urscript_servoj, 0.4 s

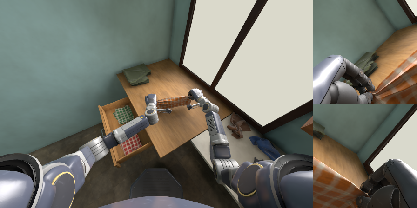R joints 42 24 -40 73 44 -26 -31, 654 -257 906, 52 9 -85, 84 14 53, 0, tips 16 40 124, 20 53 126, 2 48 125, -13 47 122, -28 49 109. L joints 16 33 -74 77 -34 -58 79, 606 22 905, 52 3 -85, -85 -5 -52, 0, tips 15 -40 123, 25 -51 125, 6 -52 124, -10 -43 56, -22 -41 51. Torso joints 653. Base. Head 0 52. Camera 109 -1 1507, 61 0 -79, 0 -100 0
servoj([0.7258, 0.4182, -0.6947, 1.2796, 0.7661, -0.4616, -0.5456]) # right
rq_move(255) # right
set_thumb([0.016, 0.040, 0.124]) # right
set_index([0.020, 0.053, 0.126]) # right
set_middle([0.002, 0.048, 0.125]) # right
set_ring([-0.013, 0.047, 0.122]) # right
set_little([-0.028, 0.049, 0.109]) # right
servoj([0.2841, 0.5807, -1.2956, 1.3414, -0.6021, -1.0172, 1.3846]) # left
rq_move(255) # left
set_thumb([0.015, -0.040, 0.123]) # left
set_index([0.025, -0.051, 0.125]) # left
set_middle([0.006, -0.052, 0.124]) # left
set_ring([-0.010, -0.043, 0.056]) # left
set_little([-0.022, -0.041, 0.051]) # left
set_torso([0.653])
set_base([0.000, 0.000, 0.0000])
set_head([0.0011, 0.9060])

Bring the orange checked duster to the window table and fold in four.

servoj([0.7129, 0.4970, -0.7959, 1.1322, 1.0966, -0.2495, -0.7816]) # right
set_thumb([0.020, 0.077, 0.103]) # right
set_index([0.019, 0.031, 0.116]) # right
set_middle([0.005, 0.038, 0.119]) # right
servoj([0.2422, 0.6097, -1.2815, 1.2067, -0.7638, -0.9336, 1.5567]) # left
set_thumb([0.020, -0.073, 0.105]) # left
set_index([0.019, -0.033, 0.116]) # left
set_middle([0.005, -0.036, 0.115]) # left
set_little([-0.022, -0.041, 0.052]) # left
set_base([0.000, 0.000, 0.0001])
